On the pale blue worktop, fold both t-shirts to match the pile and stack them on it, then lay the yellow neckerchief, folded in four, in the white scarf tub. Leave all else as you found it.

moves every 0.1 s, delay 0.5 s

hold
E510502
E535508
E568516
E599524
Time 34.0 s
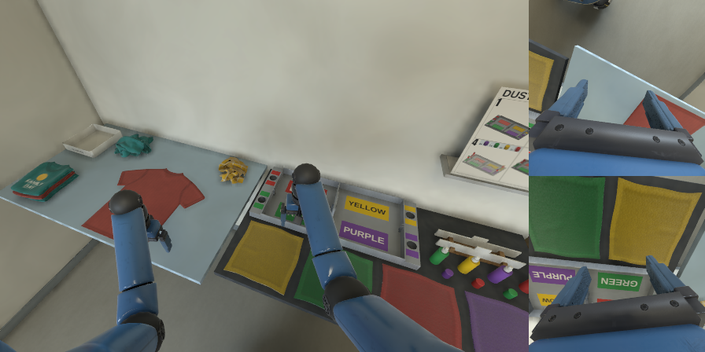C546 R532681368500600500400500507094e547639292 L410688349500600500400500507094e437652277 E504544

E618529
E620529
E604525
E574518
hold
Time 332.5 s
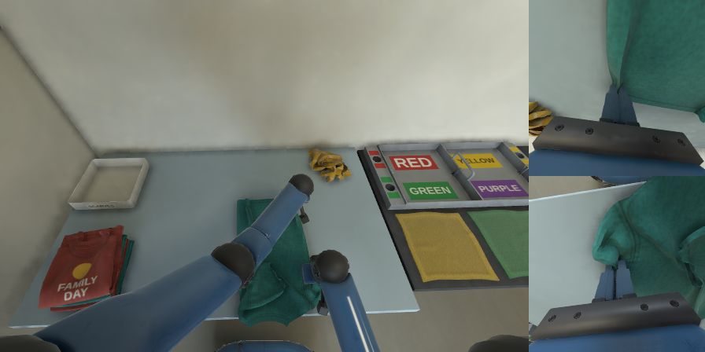C551 R540700308497598521400499491007e562656219 L528700379496593537400500490003e485632292 E500550

R482491498504499508500 L492495499
R480495498503499508500 L492497499
R480498498502499508500 L491500499
R480502498501499507500 L491502499
R481507498501499507500 L491502499
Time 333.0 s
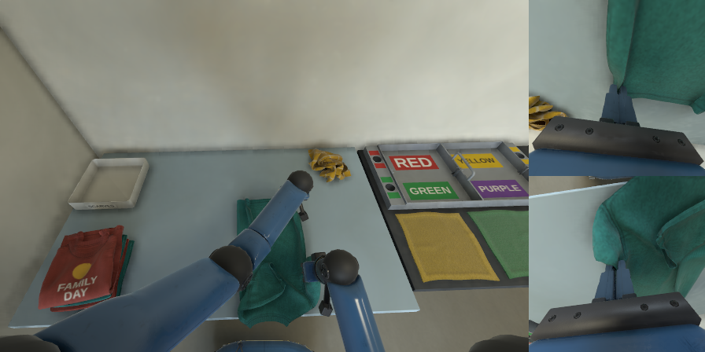C551 R536691308485595527401488489007e562655216 L526695379496593537400500490003e483634291 E500550

R485509499501499505500 L492504499
R488509499500500503500 L494504500
R492508499500500502500 L496503500
R496505499 L497502500
R498503499500499501500 L499501500
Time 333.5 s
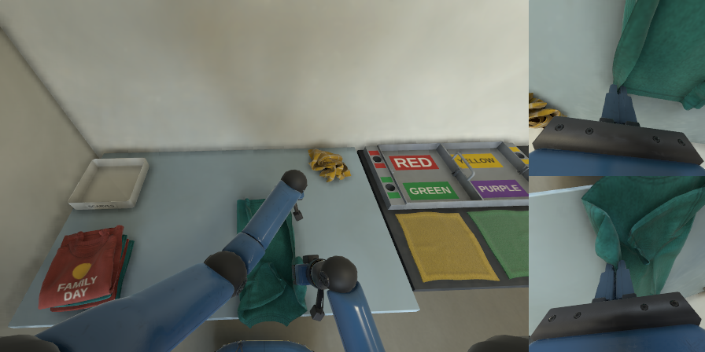C551 R525690307472591531404475486007e565654214 L521695378497593537400500490003e480637289 E500550

hold
R500500500
hold
hold
R499501500 L500501500
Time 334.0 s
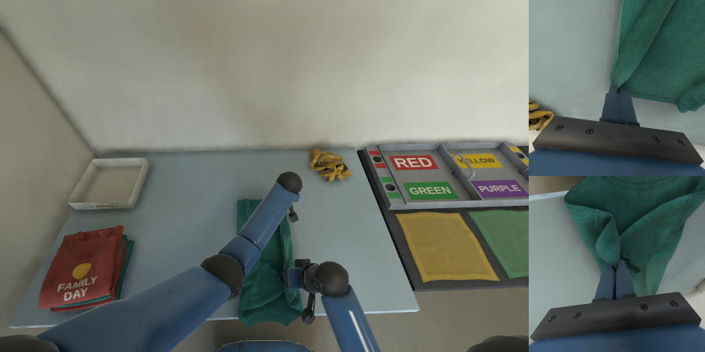C551 R520694306467589531406470486007e566654214 L519697378496593537400500490003e479638288 E500550

R499503500500501499500 L500502500
R499504500500501498500 L500502500
R499504500 L500502500
R499504500500500499500 L500503500
R499503500500500498505 L499503499500500500510
R498502500 L498502499500500500506
R497500499499500500517 L496501499500500500520
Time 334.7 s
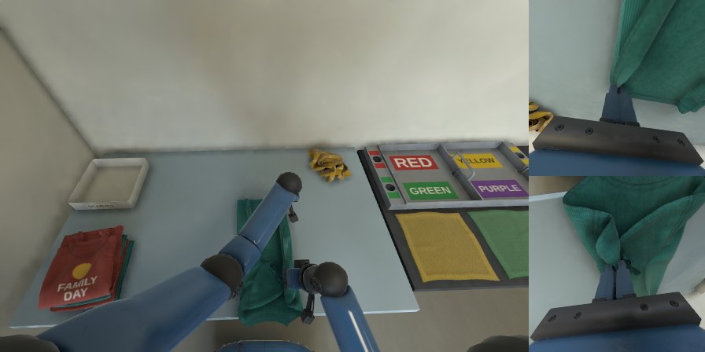C551 R520695306468589531405471486007e566654214 L519697378496593537400500490003e479638288 E500550

R495499499 L494501500
R494498499499500500511 L493500500500500500521
R494499499 L494500499
R495499500498500500505 L494500499500500500518
R496499500 L496499500
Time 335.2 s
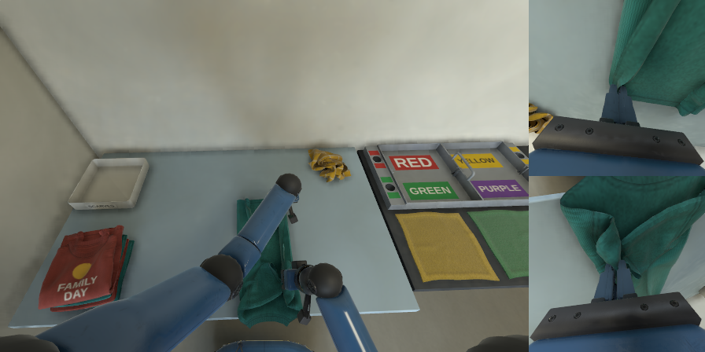C551 R519697306470590531405473486012e567654215 L518698378496593537400500490003e479638288 E500550

R497499500 L497500500
hold
R499500499 L499500500
R495499498499499500500 L494499499
R490499497 L488499498
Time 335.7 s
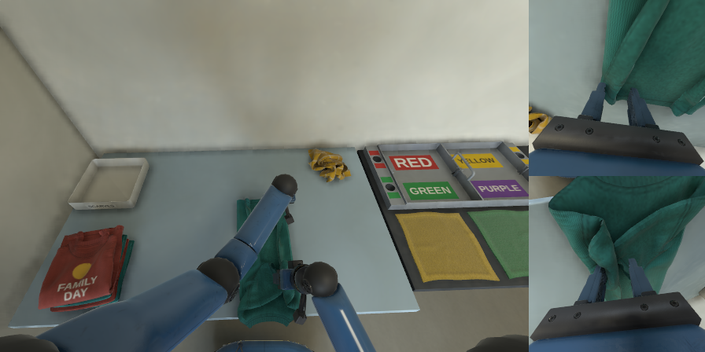C551 R516696306470591528405473487040e567655218 L515699377496593537400500490039e476640287 E500550

R485499497498500501500 L481500498
R480500495498500501500 L477500498
R477500494498499501500 L476498498
R476499495 L478493498
R476499495499500501500 L481488498
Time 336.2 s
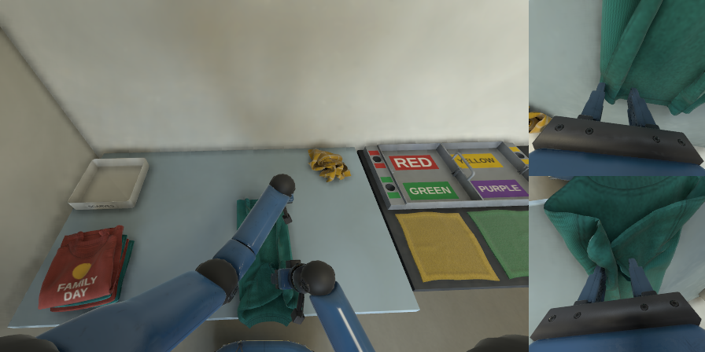C551 R514696306470591527405473486040e567655220 L512699377496593537400500490039e474641285 E500550

R477499495 L483484499
R481499496500500501500 L483482498
R485499497 L483482498
R490495499501500501500 L482483497
R494491500 L482484496
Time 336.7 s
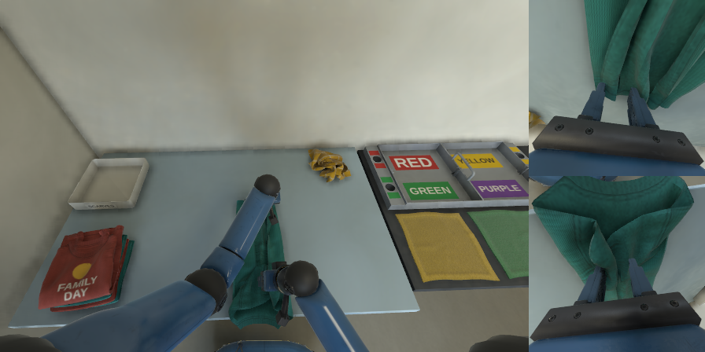C551 R504696303469592524405471487040e567656224 L502697376497593537400500491039e469645282 E500550

R495487500501500501500 L481484496
R496483501502500501500 L482484495
R497481501 L483486495
R498482502501500500500 L486488495
R499486502 L489491496
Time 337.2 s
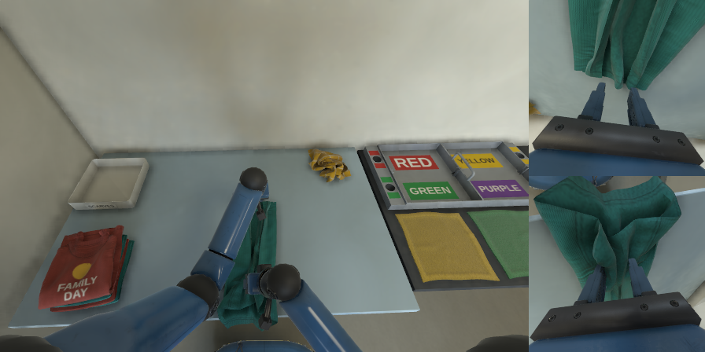C551 R494694301468591525405470487040e566657230 L491687375497593537400500490039e464647279 E500550

R500490501 L493494497
L497497499
hold
R500500500
hold
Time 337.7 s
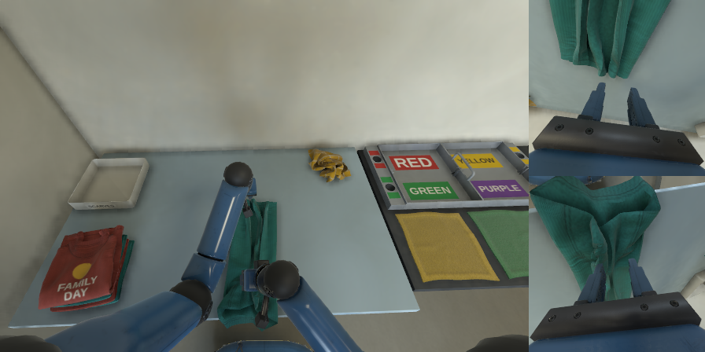C551 R492685302467590527406470486040e564657232 L482679372497593537400500491039e461649277 E500550

hold
R502500504501497499503 L499500498500504500503
R504499508502493499506 L499501496499509501506
R505499511502489498500 L499501494499513501500
R506499514502487497509 L499501493499516500503
R506500515502486497500 L498501492499517500500
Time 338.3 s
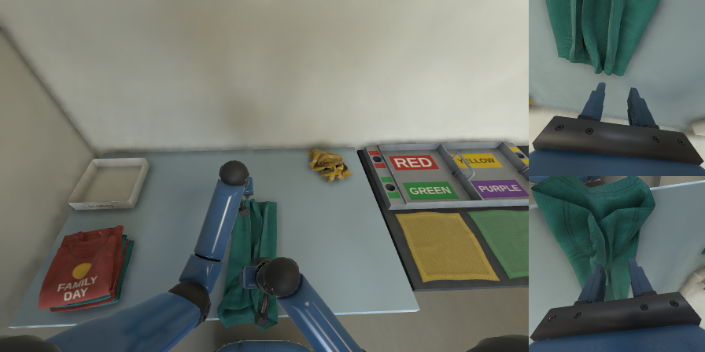C551 R492683302467590527406470486040e563657232 L481678372497593537400500490039e460649277 E500550

R507500515502486497513 L498501491499517501504
R507499515502486497500 L499501491499517501500
R507499515502486498503 L500501492499517501503
R507500515502486498500 L499501492500517501500
R508499515503486497504 L498502491499518501504
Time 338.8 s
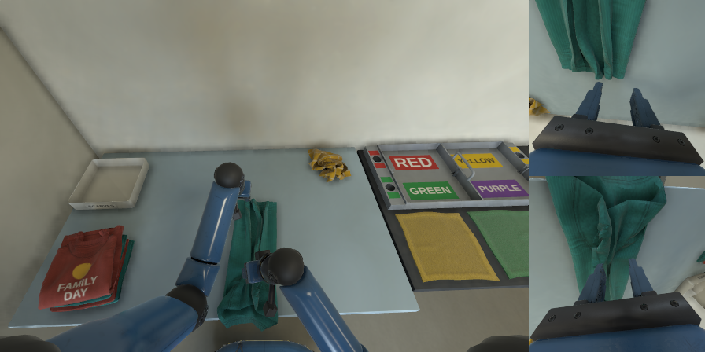C551 R495683308465591524409474469041e560658235 L480679369504593536401499513048e458650274 E500550

R507499515503486497500 L498502491499518501500
R507499515502486497503 L499501492499517500503
R507500515502486497500 L498501491499517500500
R507500515503487497504 L498501491499517501504
R507499515503487497500 L498501491499517501500
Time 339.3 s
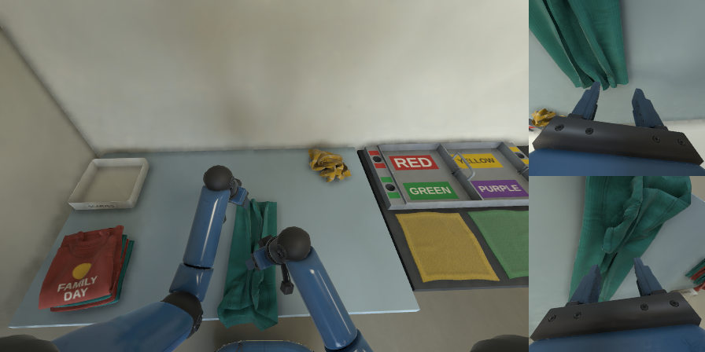C551 R498683316464592517420479444060e555658242 L479680364513594532410498544059e455652272 E500550

R508499515502486497503 L498501491499517501504
R508499515502486497500 L498502491499517501500
R508500515502486497504 L498502490499517501503
R507500515502486497500 L498501490499517501500
R507499515502486497503 L498501491499517501504
